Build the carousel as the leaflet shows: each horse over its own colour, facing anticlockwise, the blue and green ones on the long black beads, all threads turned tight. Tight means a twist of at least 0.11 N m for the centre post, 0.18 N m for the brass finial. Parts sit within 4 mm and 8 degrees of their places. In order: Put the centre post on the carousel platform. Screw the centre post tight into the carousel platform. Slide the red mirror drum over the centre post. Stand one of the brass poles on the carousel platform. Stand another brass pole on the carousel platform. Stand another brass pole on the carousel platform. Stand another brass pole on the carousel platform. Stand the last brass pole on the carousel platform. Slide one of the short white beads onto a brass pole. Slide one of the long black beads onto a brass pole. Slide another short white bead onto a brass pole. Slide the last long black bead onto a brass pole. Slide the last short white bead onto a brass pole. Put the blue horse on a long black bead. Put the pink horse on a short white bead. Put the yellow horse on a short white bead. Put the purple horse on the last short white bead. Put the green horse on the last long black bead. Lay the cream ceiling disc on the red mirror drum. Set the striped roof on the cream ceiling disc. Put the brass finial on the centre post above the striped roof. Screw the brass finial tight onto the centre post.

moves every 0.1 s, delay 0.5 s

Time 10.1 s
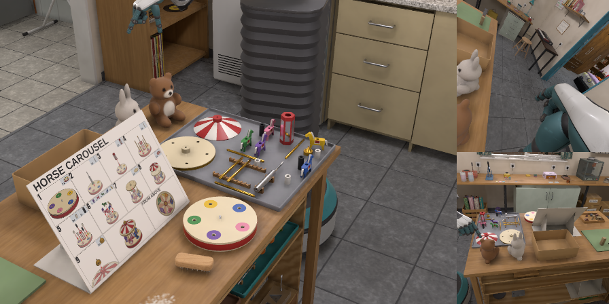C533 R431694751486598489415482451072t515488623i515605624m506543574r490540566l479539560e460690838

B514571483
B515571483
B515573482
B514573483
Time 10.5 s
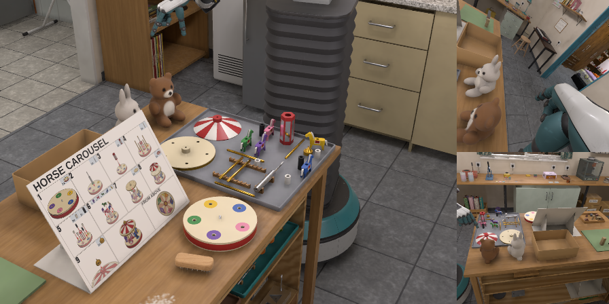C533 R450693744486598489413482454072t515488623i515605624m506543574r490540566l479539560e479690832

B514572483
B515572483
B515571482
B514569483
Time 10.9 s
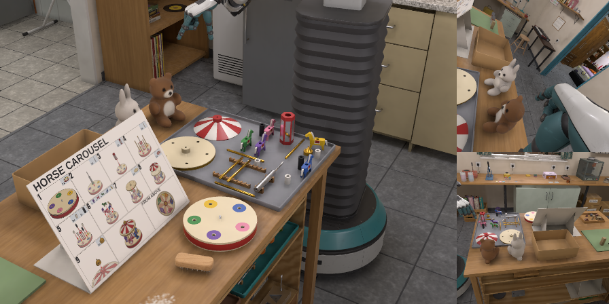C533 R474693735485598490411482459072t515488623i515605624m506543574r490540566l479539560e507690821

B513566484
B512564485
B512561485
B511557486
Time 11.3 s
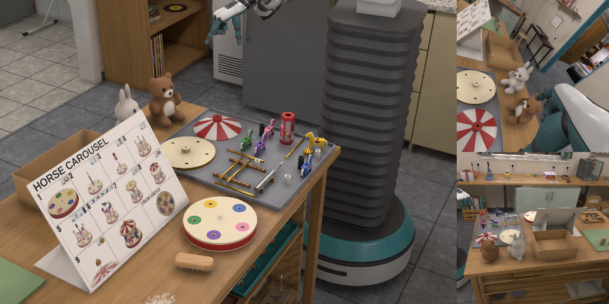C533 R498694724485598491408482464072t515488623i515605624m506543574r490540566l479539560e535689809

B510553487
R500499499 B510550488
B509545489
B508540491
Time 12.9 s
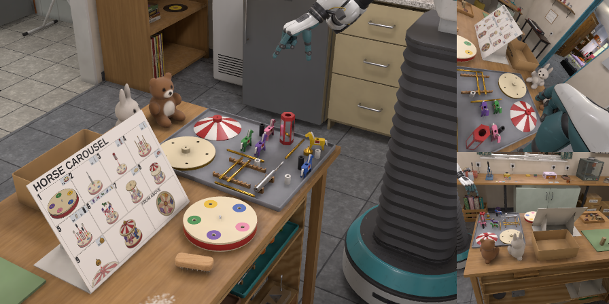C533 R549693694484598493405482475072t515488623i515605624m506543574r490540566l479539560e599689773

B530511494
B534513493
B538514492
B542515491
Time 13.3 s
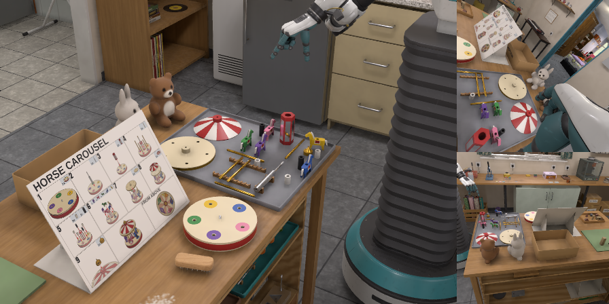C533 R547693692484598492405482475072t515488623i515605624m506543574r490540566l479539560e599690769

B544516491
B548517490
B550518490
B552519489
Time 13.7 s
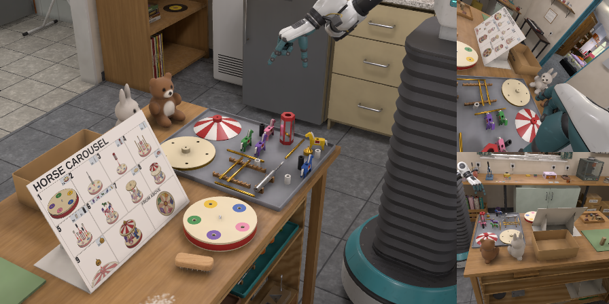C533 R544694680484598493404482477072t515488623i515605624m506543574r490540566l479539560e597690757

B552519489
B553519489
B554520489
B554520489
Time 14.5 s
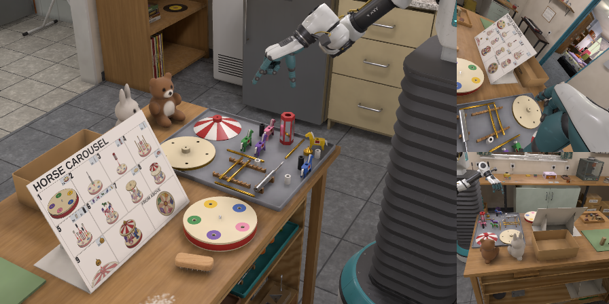C533 R531694645483598494403482483072t515488623i515605624m506543574r490540566l479539560e589690720

B544516491
B540515492
B537513492
B532512493
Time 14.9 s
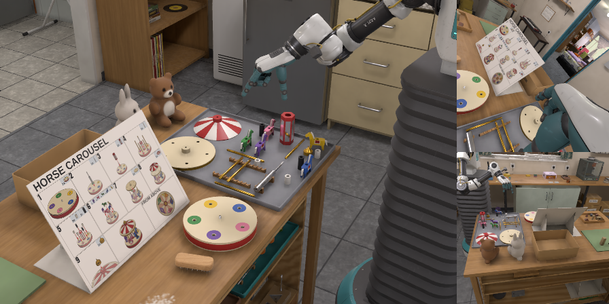C533 R523694626483598495402482486072t515488623i515605624m506543574r490540566l479539560e583690700

B528510494
B523509496
B518507497
B513505497
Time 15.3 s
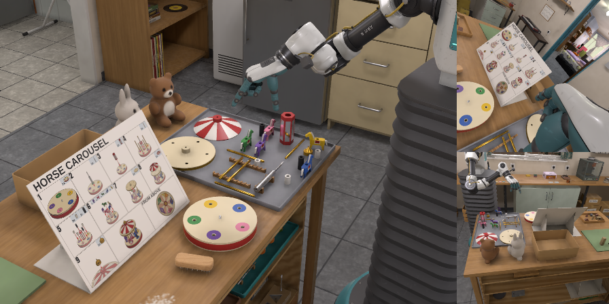C533 R516694611483598495402482489072t515488623i515605624m506543574r490540566l479539560e578690683

B508503498
hold
hold
hold
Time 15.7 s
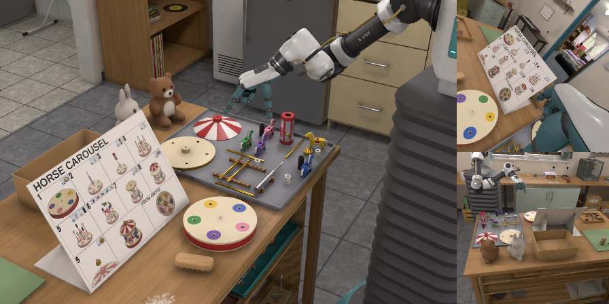C533 R512694602483598496402482491072t515488623i515605624m506543574r490540566l479539560e575689672

hold
hold
hold
hold
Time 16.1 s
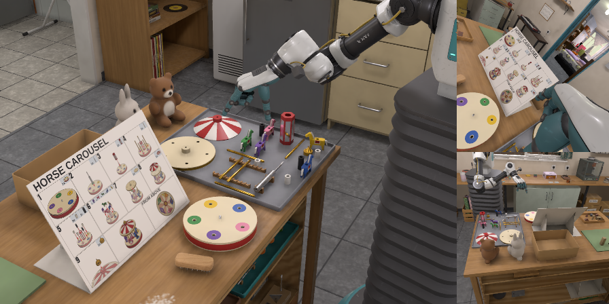C533 R511694600483598496402482491072t515488623i515605624m506543574r490540566l479539560e574689669

hold
hold
hold
hold
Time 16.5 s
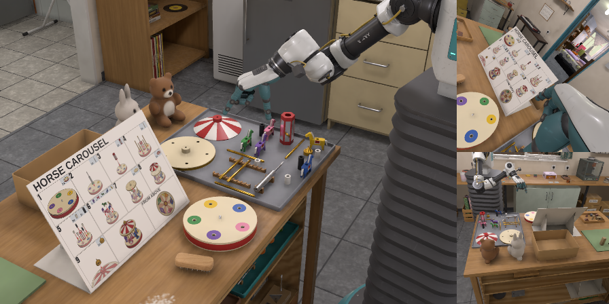C533 R511694601483598495402482491072t515488623i515605624m506543574r490540566l479539560e574690669

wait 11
R504509502498503500500t500510502i500484502
R508520507495507499500t500512502i500483502
R512532512492511499500t500513501i500485501
R514539515490513499500t500510500i500489500
R515545517489514498500t500509500i500490500
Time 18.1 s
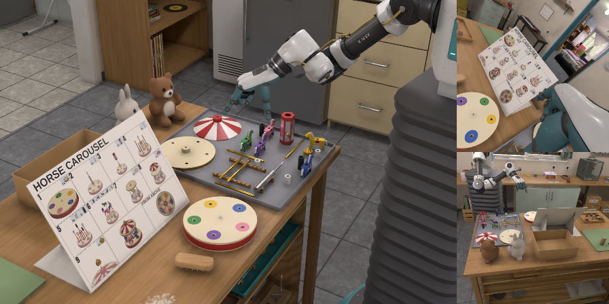C533 R511694600483598495402482491072t515488623i515605624m506543574r490540566l479539560e574690668

R516547517489515498500t500510500i500489500
R516547517489515498500t500509500i500489500
R516548517489515498500t500508500i500495500
R516548518490515498500t500509500i500495500
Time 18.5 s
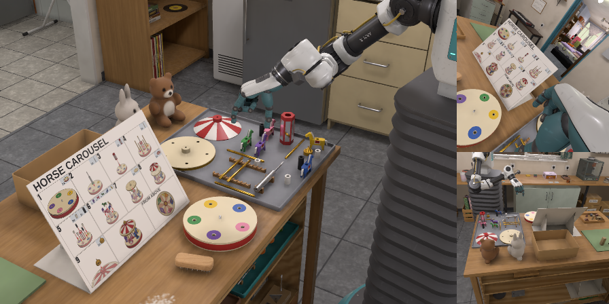C533 R514703604483598490401483503049t515501625i515588626m506543574r490540566l479539560e578689675

R516548518489515498500t500509500
R515546517489515498500t500501499i500494499
R514544516490514498500t501511497i502485496m500501498r500500498l500500498
R511537512493510499500t500505499i500495499m500501500r500500499l501500500
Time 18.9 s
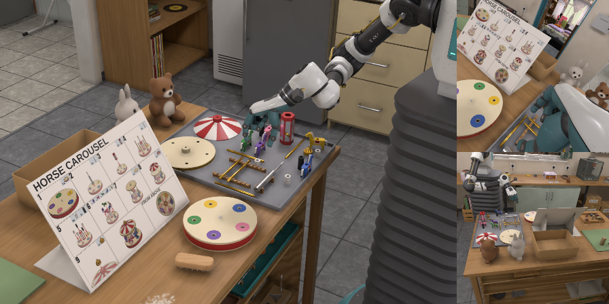C533 R520722611482596478404488525031t515512625i515574626m506543574r490540566l479539560e592691683

R508528508495507499500t501512498i501492498m500500498r500500498l500500498
R504516503t499498501i498508502m500500501r500500501l500500501
Rm500500501
hold
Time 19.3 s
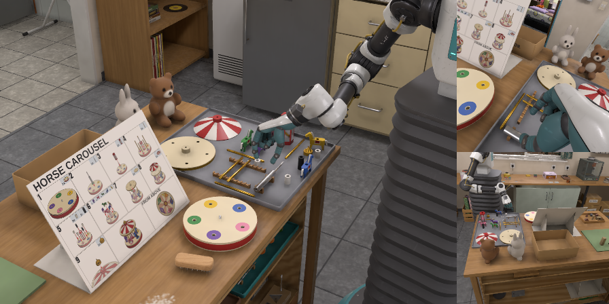C533 R526743619479592467412497547019t515521624i516566625m506543574r490540566l479539559e610695685

Ri500503500m500500501
hold
Ri500501500
hold
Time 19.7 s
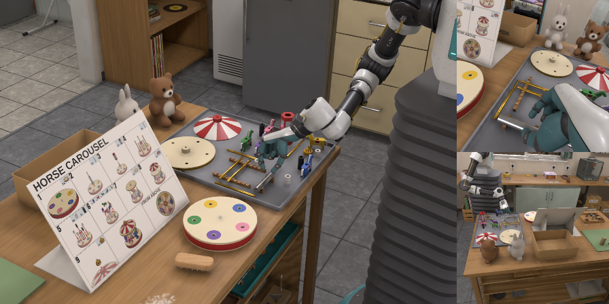C533 R528751621478591464415500553012t516527623i516565625m506543573r490540565l479539559e615697684

R499499499
hold
R499499499
hold
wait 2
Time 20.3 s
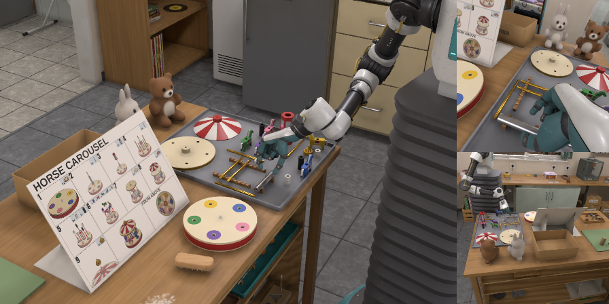C533 R528751621478591464415500553019t515524624i515570625m506544574r490540566l478539559e615697684

R500507498
R500515498
R500519498
R500517499
R500512499
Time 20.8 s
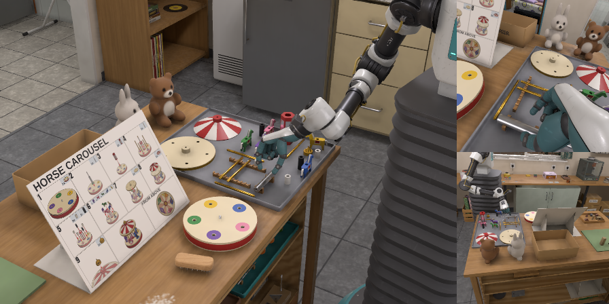C533 R528751621478591464415500553019t515524624i515570625m506544574r490540566l478539559e614697684

R500507499
R500503499
hold
hold
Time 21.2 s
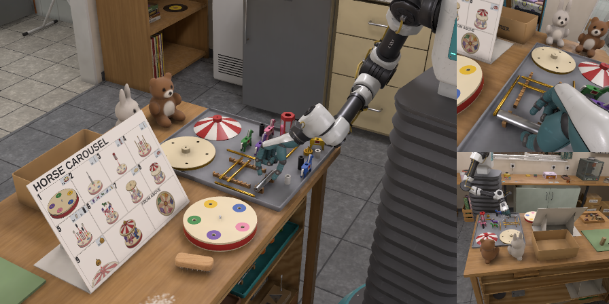C533 R528757621478591464415500553019t515524624i515570625m506544574r490540566l478539559e616699681

hold
Rt500505500i500495500
hold
Ri500495500
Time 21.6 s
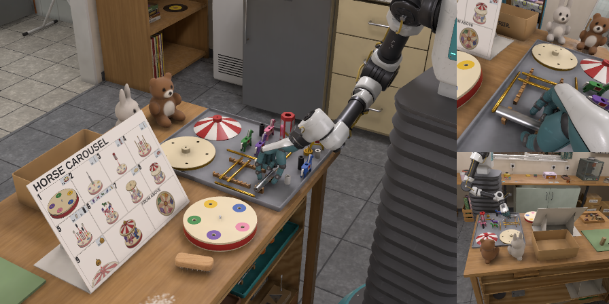C533 R528760621478591464415500553019t515524624i515570625m506544574r490540566l478539559e617700679

Rt500504500i500495500
Ri500495500
Rt500504500i500495500
Rt500504500i501495500
Rt500499500i500499500
Rt500507498i501492497m500500499r500500499l500500499
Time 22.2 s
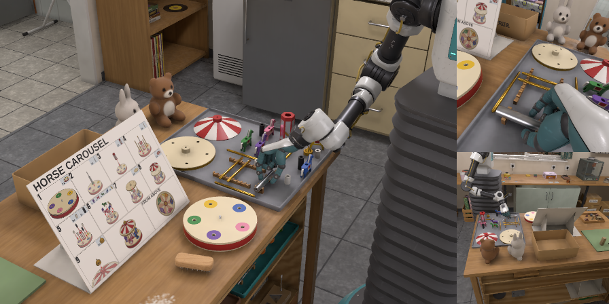C533 R528760621478591464415500553012t515528624i515566625m506544574r490540566l478539559e617700679

Rt501515495i502484494m500500497r500500497l501500497
Rt502521493i504480492
Rm500500497r500500497l501501497
R500495499t502521493i503480492m500500497r500500497l501500498
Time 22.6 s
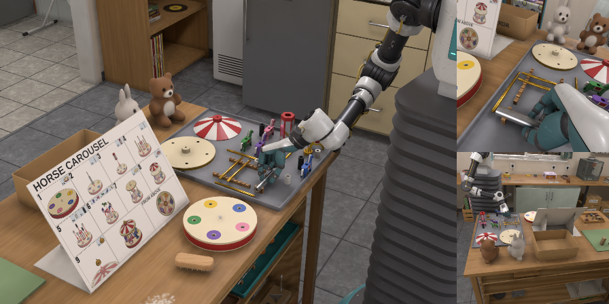C533 R528760621478591464415500553007t515531624i515561626m506544574r490540566l478539559e617700679

R501489499m500500497l500500498
R501481499t502520493m500500497r500500497l500500498
R501476500
R498477496504497502500m500500497r500501497l500501498
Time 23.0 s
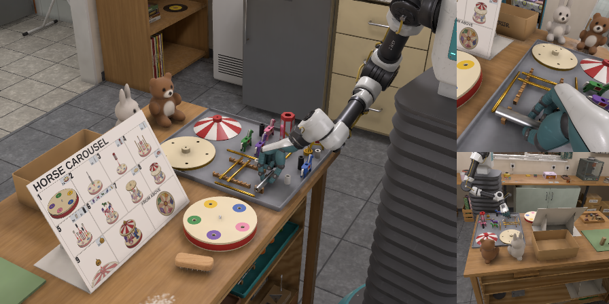C533 R528760621478591464415500553005t515532624i516559625m506544572r490540564l479539557e617700679

R494484490509492504500
R491489484513489505500m500500497r500501498l500501498
R490492482514488506500
R490493481514487506500m500501497r500501499l500501499
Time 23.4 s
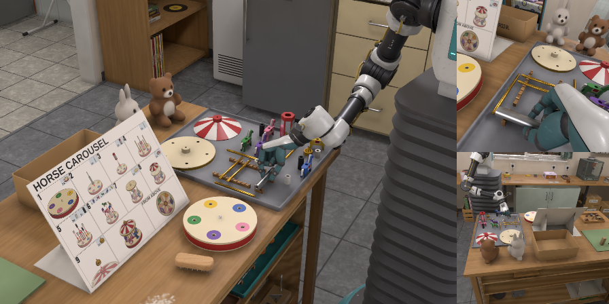C533 R528756621478591464415500553004t515532624i516559625m506544569r490540560l479540554e616699681

R490494482515487506500
R490493482515487506500
R491493482515487506500r499501499
R491493482514487506500
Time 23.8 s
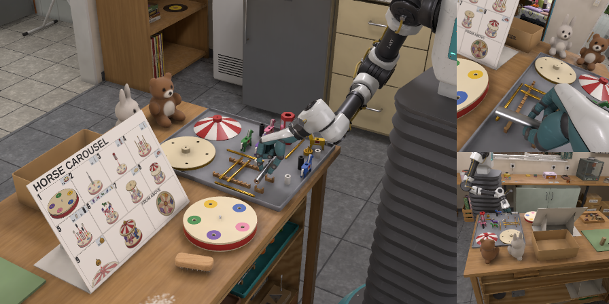C533 R526750619477593471411491545004t515532624i516559625m506544566r490541558l478541552e615700680

R491494483514487506500
R491494482514487507500
R491494483515487507500
R491494482514487506500
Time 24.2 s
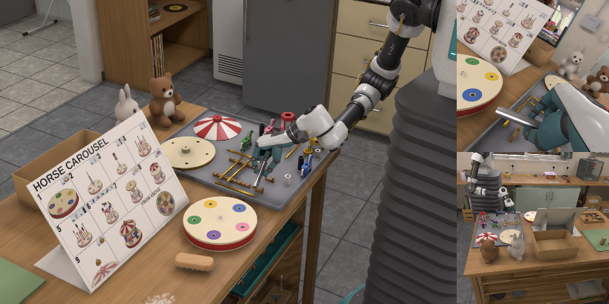C533 R522748613473595486406477525005t515532624i516559625m506545563r490542557l478542551e615705670

R491493482514487506500
R491494483514487506500
R491494483515487506500
R491494483515487506500
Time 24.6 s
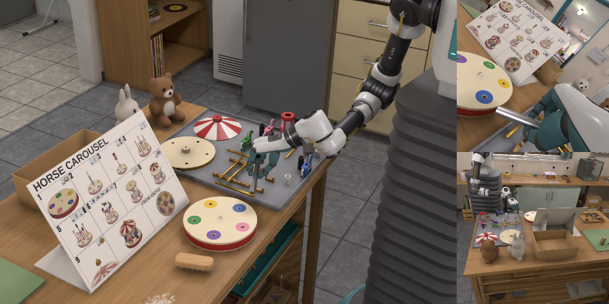C533 R518746606466594499406466502005t515532624i516559625m506545563r490542556l478542551e615708662

R491494483514487506500
R492494483514487506500
R492494483514487507500
R492494483514487507500
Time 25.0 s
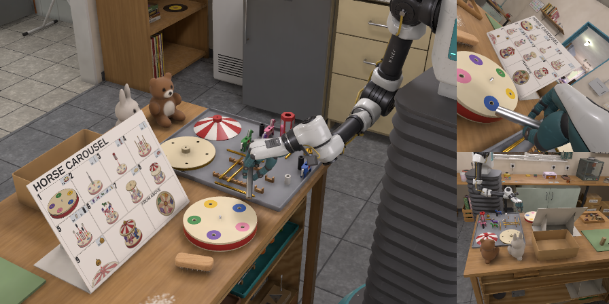C533 R514744600457590511411460479005t515532624i516559625m506545563r490542556l478542551e614710656

R491494484514487506500
R491494484515487506500t503521492i503481493r500501499
R491494484515487506500
R492495484514487506500
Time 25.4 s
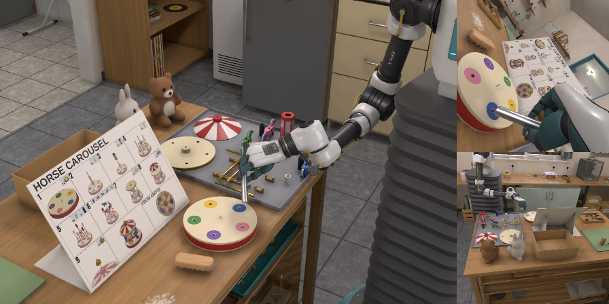C533 R509742594447583520420460455005t515532624i516559625m506545563r490542556l478542551e612711651

R492495484514487506500
R492495484514487506500
R491494484514487506500
R492495485514487506500
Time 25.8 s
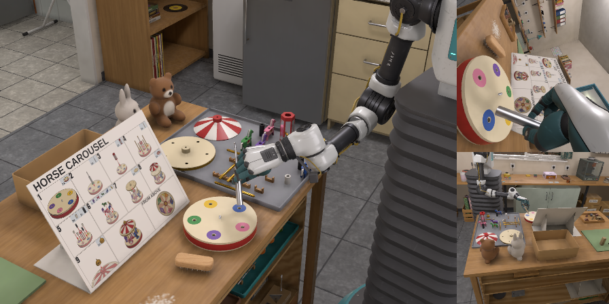C533 R505739587435571526435466432005t515533624i516559625m506545563r490543556l478542551e609712645

R492494485515487506500
R492495486515488506500
R492494486514488506500
R493497488511489505500
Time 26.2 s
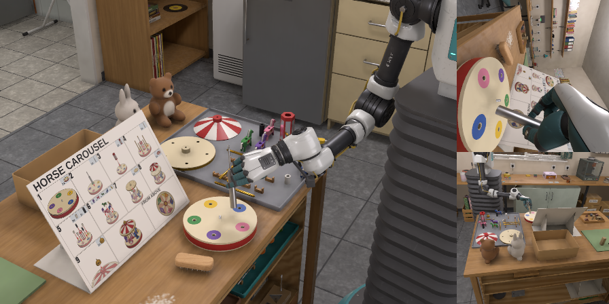C533 R501737582426562527449475418004t516533624i515560625m506545563r490543556l478542551e607712642

R495501491508492504500
R498504495505496502500
hold
hold
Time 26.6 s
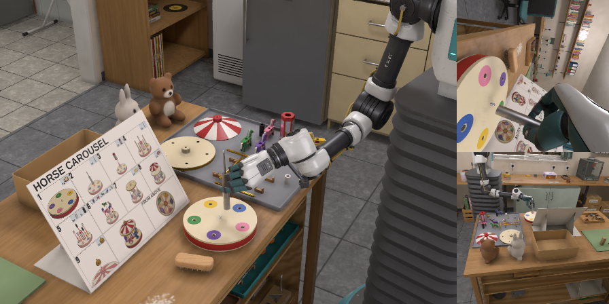C533 R497735576417550524466489407004t516533624i515560626m506545563r490543556l478542551e604711638

hold
hold
hold
R501498500
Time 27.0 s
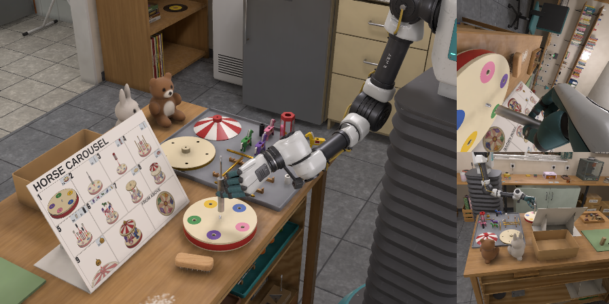C533 R495736572412543520477499403004t516533624i515560626m506545563r490543556l478542551e602711636

R501498501t503519493i504479491
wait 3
R500503498501499500500
R499507497502499500500
R499505497502499500500
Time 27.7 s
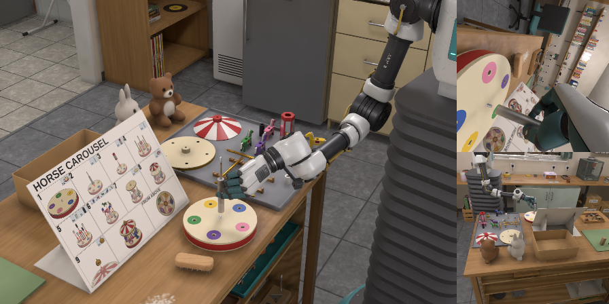C533 R495736572412543520477500403004t516533624i516560625m506545563r490543556l478542551e602711636

R500501499
hold
hold
R501500500
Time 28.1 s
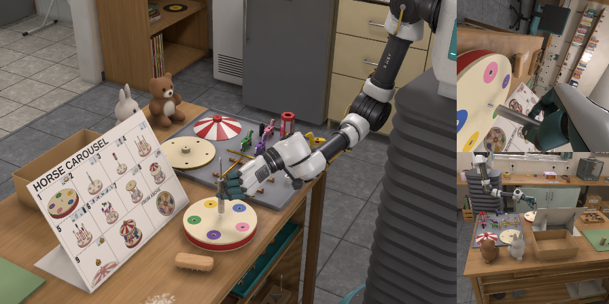C533 R494737572412542520478500402005t516533624i516559625m506545563r490543556l478542551e602711636

R500502500
R500504499501501501500
R500504499
R501503499500500500500
R501503500
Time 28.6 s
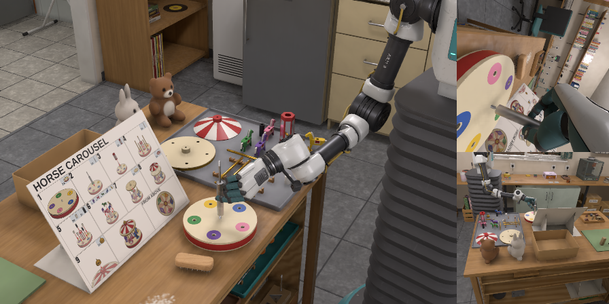C533 R494738572412542520478502402005t516533624i516559625m506545563r490543556l478542551e602711635

hold
Rt501520493i503481493
hold
hold
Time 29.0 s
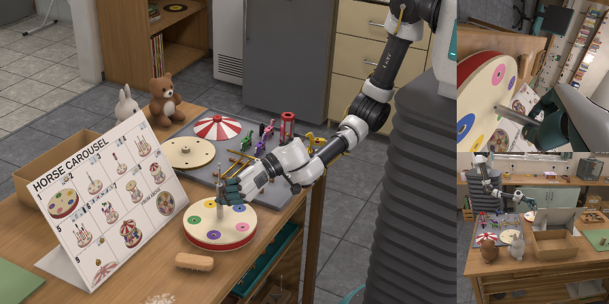C533 R494740572412541521478502403005t516533624i516559625m506545563r490543556l478542551e601711634

R501499499500505500500
R500499499500510500500
R500500498500515500500
R499500497500518500500
R499499497500520500500
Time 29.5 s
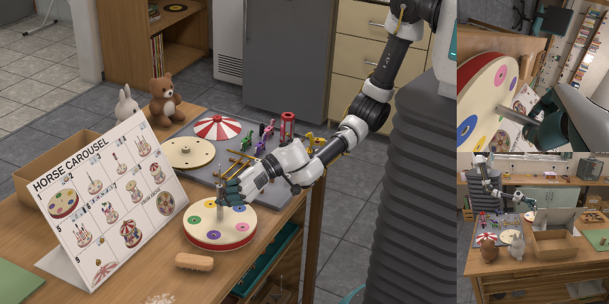C533 R494741572412542521478502402005t516533624i516560625m506545563r490543556l478542551e601711635

R499499497501520500500
R498499498501519500500
R498499498500517500500
R499499499500514500500
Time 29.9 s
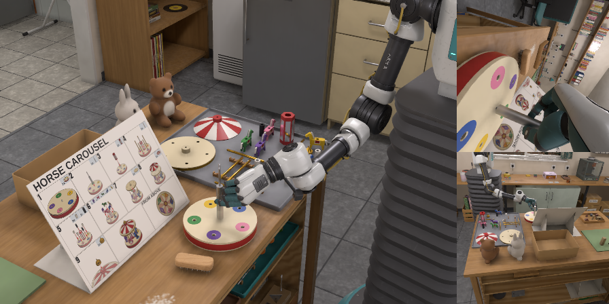C533 R494741572417542536461502408004t516533624i516560626m506545563r490543556l478542551e601711628

R499499500500509500500
R500499500500505500500
hold
hold
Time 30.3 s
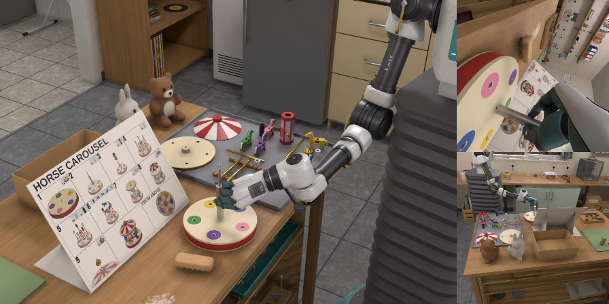C533 R494741571427542554441502419004t516533624i516560626m506545563r490543556l478542551e599709620

Rt501515495i502485494
Rt500505499i500495499
Rt500499500i500501500
R500499501t500497500i500503500
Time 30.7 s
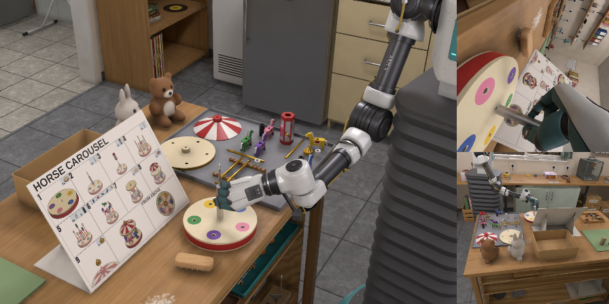C533 R494741571434542562432501427005t516533624i516560626m506545563r490543556l478542551e597707614

Rt500495500i500505500
Rt500493500i500508500m500499505r500498504l501498502
Rt500496500i500506500m500499504r500499504l500499503
Ri500503499m500499508r500498507l501498506
R503497498i499500500m500499507
R510492491m500500506r500500504l500500503
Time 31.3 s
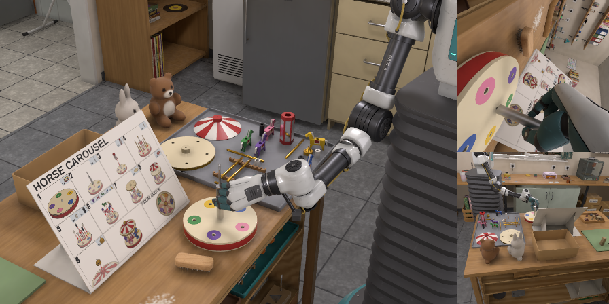C533 R493742572434542562432502427008t515530624i516562626m506545563r490543556l478542551e597707614

R519487485500500499500m500500502r500500502l500500502
R528481486499499494500m500500502r500500502l500500502
R530479494498498488500
R527480507497498484500r500500502
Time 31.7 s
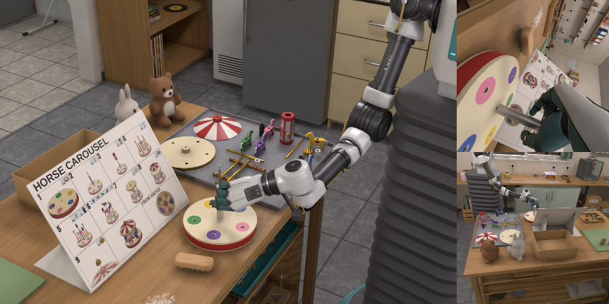C533 R493742572434542562432502427016t515525624i516568625m506543569r490541562l478540556e597707614

R521483516497498481500
R518485521497498480500
R518485520496497480500
R518486520496497480500
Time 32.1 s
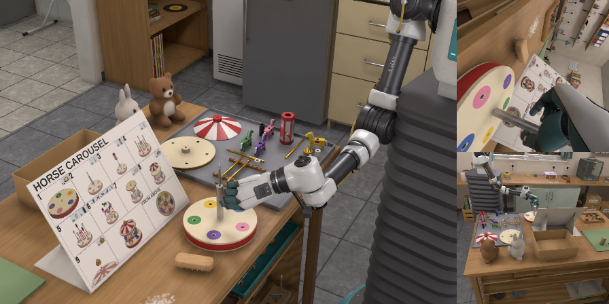C533 R501737567436546561433505426015t515525624i515569626m507543574r490541565l478539559e602708611

R518486520496497479500
R517486520497498479500
R517486520497498479500
R517486520496498480500
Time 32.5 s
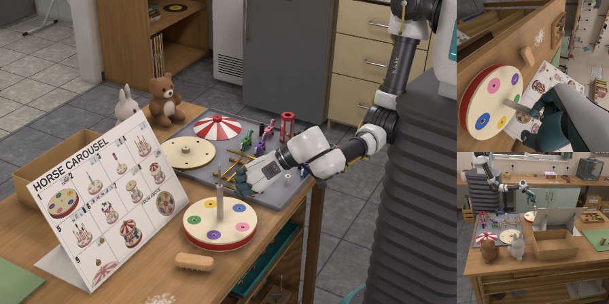C533 R510731573448564557438518423015t515525624i515569626m507543574r490541566l478539559e607709613

R517486521496498480500
R517487521496498479500
R516487521496498479500
R516487521496498479500
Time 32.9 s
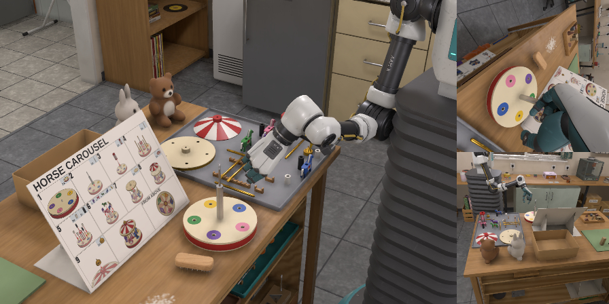C533 R517727581465579551448529420015t515525624i515568626m507543574r490541566l478539559e602710620

R516487521497498479500
R516488521497498480500
R515489519497499481500
R512491515497500484500
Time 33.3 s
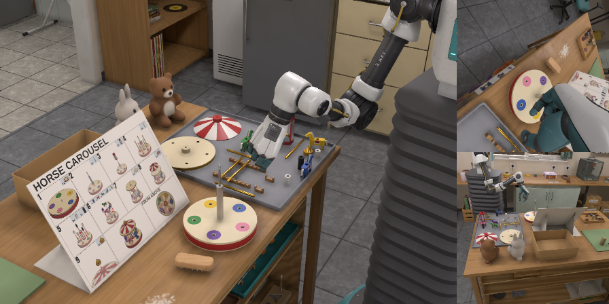C533 R524723589486588545461537416015t515525624i515568626m507543574r490541566l478539559e591708632

R508493509498501489500
R504496504499501494500
hold
hold
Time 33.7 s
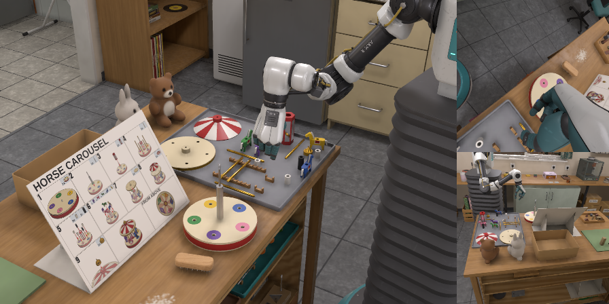C533 R531718597508591542476542413015t515525624i515568626m507543574r490541566l478539559e576698653

hold
R500498499
B504498500
B513491501
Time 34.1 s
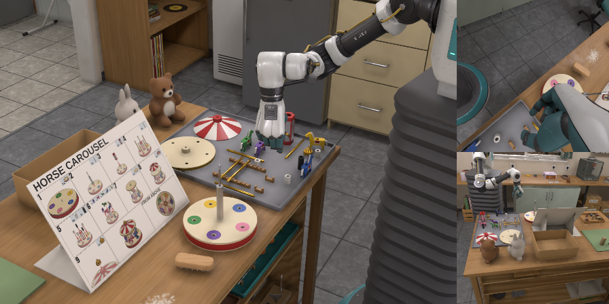C533 R535716601520590540482543412015t515525624i515568626m507543574r490541566l478539559e569686667

B523483502
B529478503
B528480503
B519486502
hold
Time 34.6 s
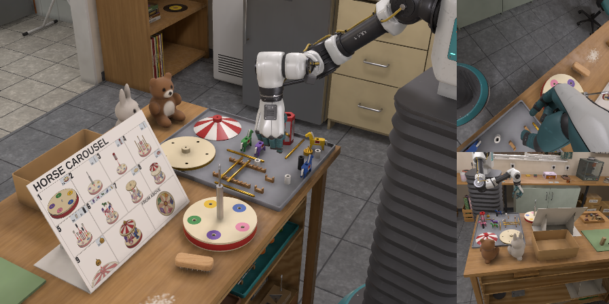C533 R534716600520590539482543412015t515525624i515568626m507543574r490541566l478539559e565685667

R511494501
hold
hold
hold
